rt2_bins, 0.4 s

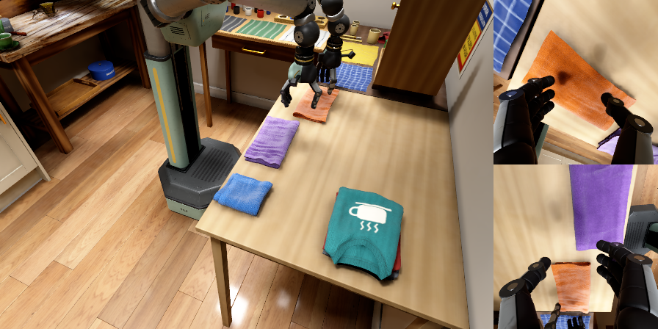R 559 -199 929, 4 0 -100, -100 0 -4, 73, tips 0 -50 145, 23 40 147, 0 41 147, -23 42 147. L 608 48 882, 0 0 -100, 51 -86 0, 73, tips 0 50 145, 23 -41 147, 0 -41 147, -23 -43 147. Base. Camera 731 -1112 1508, -27 66 -70, 92 38 1

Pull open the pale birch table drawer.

0 127 124 129 127 123 128 142 128 131 128 128 125 128 128 126 128 128 124 128 123 119 123 127 128 88 140 128 124 128 128 132 128 128 132 128 128 132 128 128 128 128
